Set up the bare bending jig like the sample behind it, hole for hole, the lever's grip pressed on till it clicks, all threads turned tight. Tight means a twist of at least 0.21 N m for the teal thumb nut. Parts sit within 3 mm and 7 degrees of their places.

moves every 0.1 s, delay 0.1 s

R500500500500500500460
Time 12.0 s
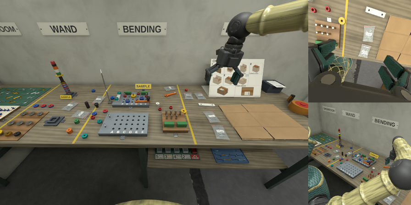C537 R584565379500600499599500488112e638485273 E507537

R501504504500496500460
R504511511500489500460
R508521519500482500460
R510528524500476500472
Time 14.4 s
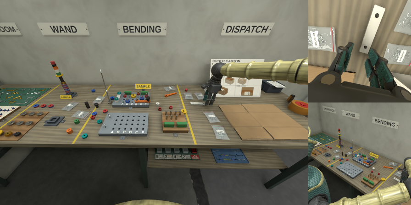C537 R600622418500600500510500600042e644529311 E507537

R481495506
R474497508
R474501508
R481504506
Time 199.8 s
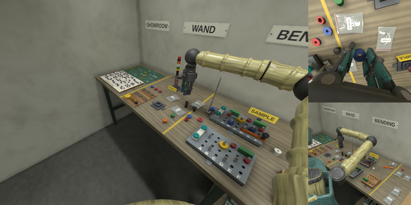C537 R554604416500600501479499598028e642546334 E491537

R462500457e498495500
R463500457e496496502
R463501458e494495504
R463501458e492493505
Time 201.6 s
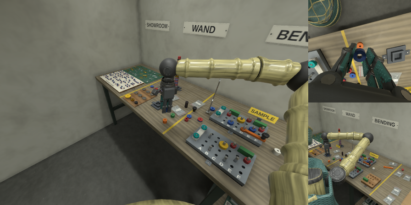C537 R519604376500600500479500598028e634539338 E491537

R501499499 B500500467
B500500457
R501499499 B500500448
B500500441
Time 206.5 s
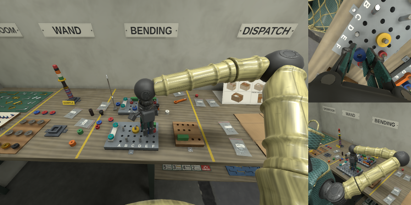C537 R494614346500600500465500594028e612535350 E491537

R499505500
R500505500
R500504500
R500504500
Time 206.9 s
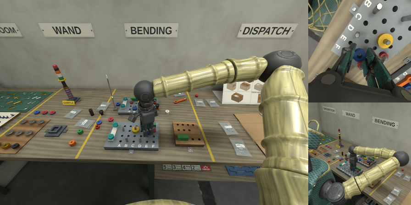C537 R494616346501600500464500593028e612535351 E491537

R500505500
R500505500
R499505500
R499504500
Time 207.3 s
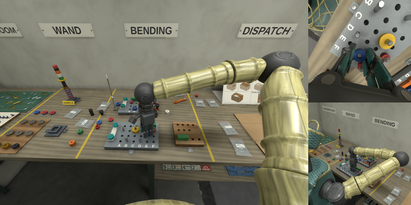C537 R494618346501600500464500593028e611536351 E491537

R500504500e501506502
R500505499
R500505499
R499505500
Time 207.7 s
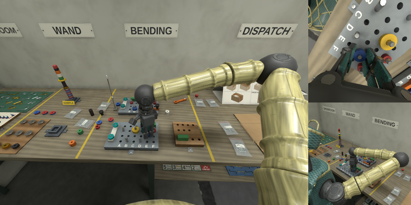C537 R494620346501600500464500593028e611538352 E491537

R499505500
R500505500
R500504500
R500502500
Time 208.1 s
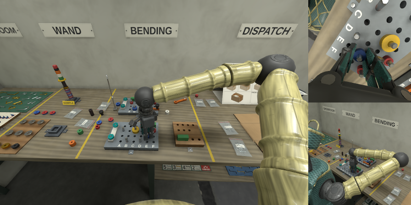C537 R494623346500600500464500593028e611539353 E491537

hold
hold
R500500500
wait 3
R500500500500500500510
R500500500500500500508
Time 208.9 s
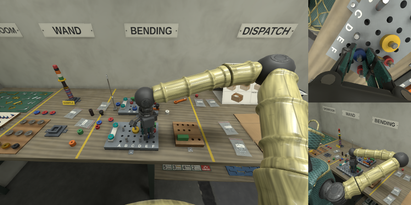C537 R494623346501600500464500593029e611539353 E491537

hold
hold
R500496500
R500486500
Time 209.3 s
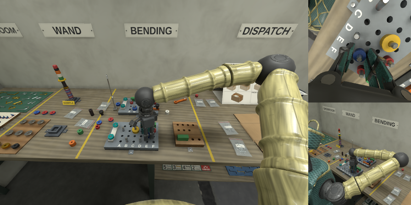C537 R494622346500600500464500593037e611539352 E491537

R499475503501501500533e502489495
R495467513501504500500e500486495
R491466526500506500500e495486497
R487475537499507500500e489491502
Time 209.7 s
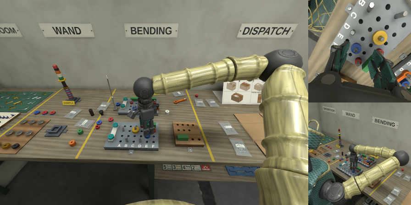C537 R492609352500600501469500595069e611533350 E491537

R484486545500508500500e484496506
R483494550500509500500e481500509
R483497550500510500500e480503510
R484499549501509500500e478503510
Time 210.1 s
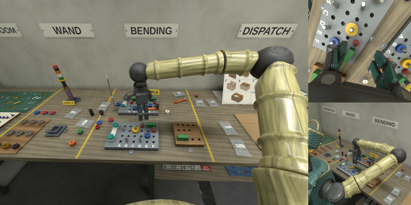C537 R486605371500600499480501598070e605532353 E491537

R484500549501509500500e477503510
R483500549501509500500e476504510
R483501550501509500500e473504510
R482501550501509500500e471505510
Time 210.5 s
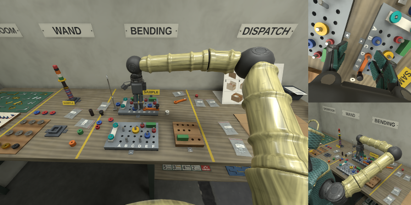C537 R479605392501600499494501600070e595534357 E491537

R480501550501508500500e469506510
R478501548e465507510
R475501545502501500500e462508510
R470501543e456510510
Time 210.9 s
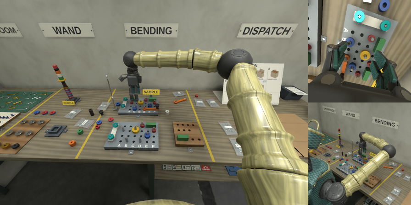C537 R469605416501600499503501600070e576538363 E491537

R465502538e452509508
R458503529e449509505
R453503519e446509503
R450504509e447508500
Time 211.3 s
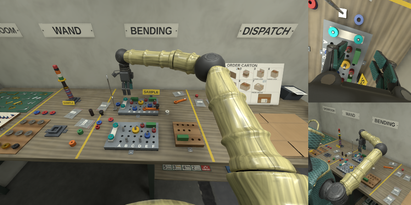C537 R454606429501600499503501600070e559541366 E491537

R452509502e452510499
R463517499
R476521499
R490519500
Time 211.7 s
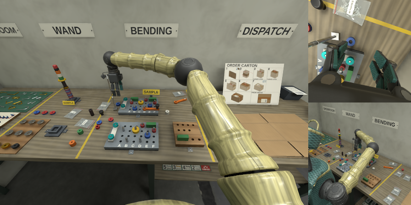C537 R436612431501600500503500600070e536547366 E491537

R497514499
hold
R500501500
hold
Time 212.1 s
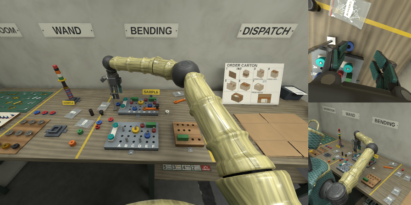C537 R435615430501600500503500600070e536548366 E491537

hold
R500506495
R500512491499500501500
R500516490e508509503
R500518491500500500500e506510503
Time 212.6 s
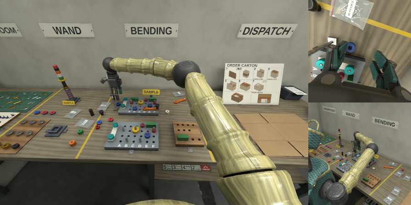C537 R435619428500600500503500600070e538550367 E491537

R500517493
R500513497
R500511499
R500511500
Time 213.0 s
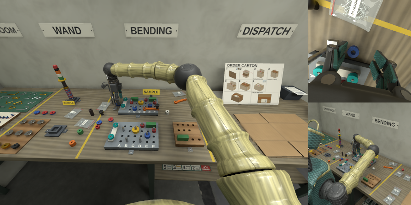C537 R435626426500600500503500600070e539553367 E491537

R500508500
R500504500
hold
R500500500500500500460
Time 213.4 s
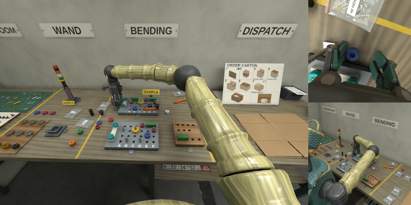C537 R435629426500600500503500600070e539554367 E491537

R500500500500500500460
R500500500500500500460
R500500500500500500460
R500500500500500500490
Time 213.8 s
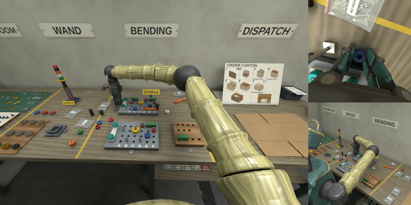C537 R435629426500600500503500600030e539554367 E491537

R500500499500500500490
R500500499500500500490
hold
hold
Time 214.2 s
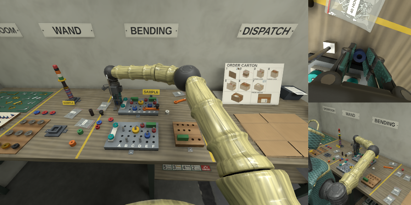C537 R435629426500600500503500600030e539553367 E491537

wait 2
R500488502
R499475503e498490498
R499461504e497485497
R502456505e499482496
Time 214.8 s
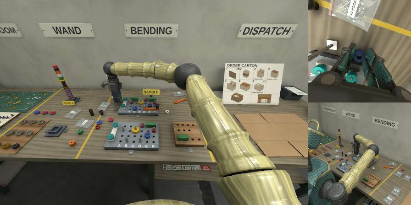C537 R435619427500600500503500600030e538550367 E491537

R516460504
R532471501
R543485496e545487500
R546496488e551492500
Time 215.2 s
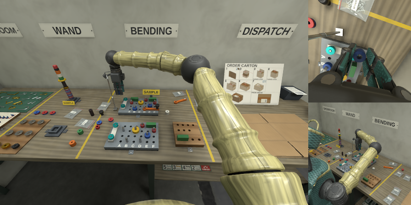C537 R447606427500600501503499600030e550542366 E491537

R539501474e550491497
R529500461e544490495
R519500452e537490494
R513501448e530491494
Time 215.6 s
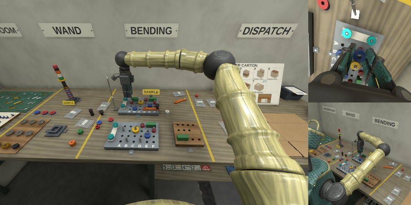C537 R461607412500600501503499600030e571537364 E491537

R508501448e523492494
R506501447e518491494
R504502447e515491494
R503501447e512491494
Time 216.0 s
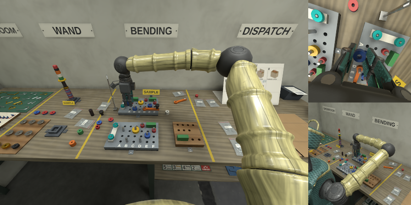C537 R464607392500600501503499600030e578534362 E491537

R503501447e510492495
R504501447e509492495
R503502446e506491495
R503502447e504492496
